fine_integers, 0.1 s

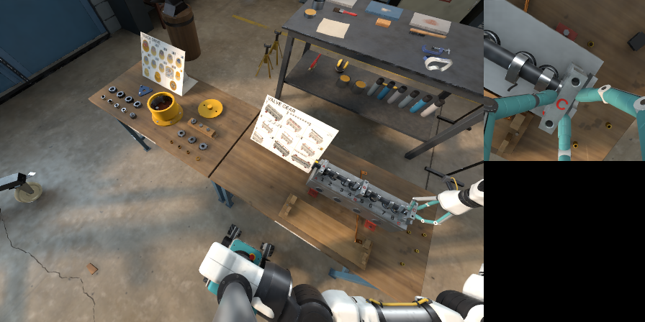R 573 -567 209, 1 1 -100, -9 -100 -1, 24, tips 0 -15 201, 17 11 199, -17 10 199. Base. Camera 96 17 1007, 39 21 -90, 46 -89 -1
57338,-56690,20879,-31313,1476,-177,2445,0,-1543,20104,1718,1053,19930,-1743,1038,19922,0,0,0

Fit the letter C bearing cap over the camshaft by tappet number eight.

57383,-56648,20213,-31306,1484,-179,971,0,-335,19737,1427,153,19741,-1453,145,19735,-2,1,0
